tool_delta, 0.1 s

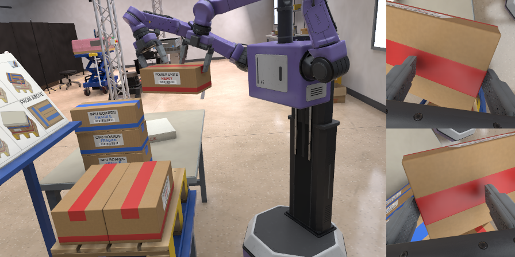R -170 138 1284, 32 93 -15, 83 -35 -43, 94. L -11 141 1200, -30 94 15, 84 34 -43, 94. Base. Camera 565, -3 32 95, 100 9 0

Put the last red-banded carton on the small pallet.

R502519499496499497500 L504493492506500498500 B542502547
